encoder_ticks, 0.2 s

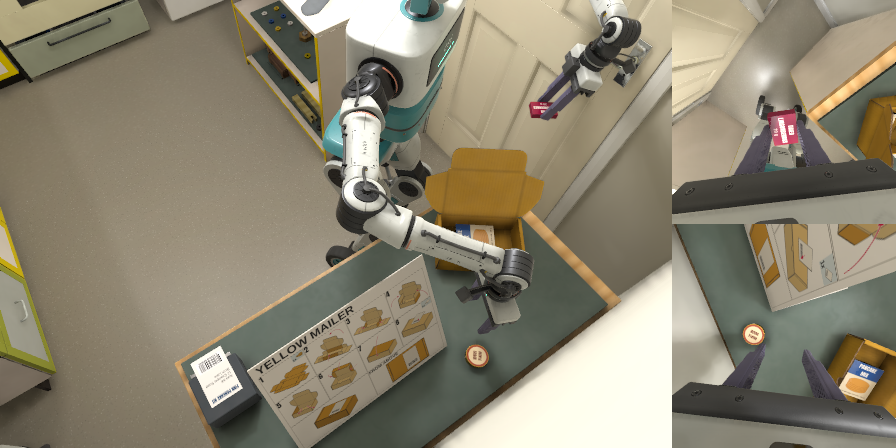R joints 112 67 -120 80 101 -82 -28, 476 -484 920, -1 1 -100, -61 79 1, 69. L joints 107 33 -103 91 -58 89 80, 423 122 993, -28 -13 -95, 43 -91 0, 46. Torso joints 353. Base. Camera 378 -927 1961, -26 41 -87, 87 48 -3
3320,2807,677,2955,3196,1115,1730,69,3268,2420,874,3082,1388,3063,2963,46,353,0,0,2048

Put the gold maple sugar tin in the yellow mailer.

3233,2736,688,2756,3236,1156,1825,67,3268,2420,874,3081,1389,3063,2963,43,353,0,0,2048
